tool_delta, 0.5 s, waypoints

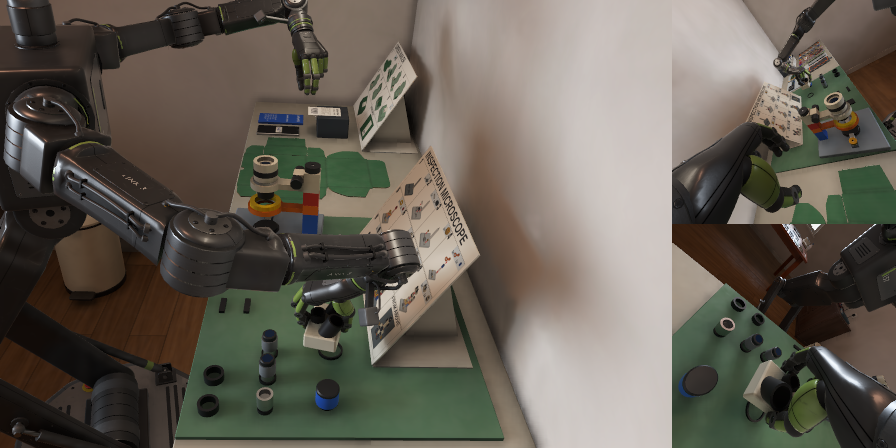R 20 669 718, 4 97 23, -98 -1 22, 52, tips 15 12 125, 24 79 126, 7 79 125, -10 43 56, -22 42 51. L -50 464 1367, 7 98 -17, -38 18 91, 51, tips 15 -14 124, 24 -80 125, 6 -80 125, -10 -41 66, -21 -39 59. Base. Camera 778, 3 54 84, 100 -6 0

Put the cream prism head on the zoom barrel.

R407541473514509570485t502532493i499483497m499484495r500500500l500500500 L500500500500500500501t500500500i500500500m500500500r500500500l501500500 B500500500
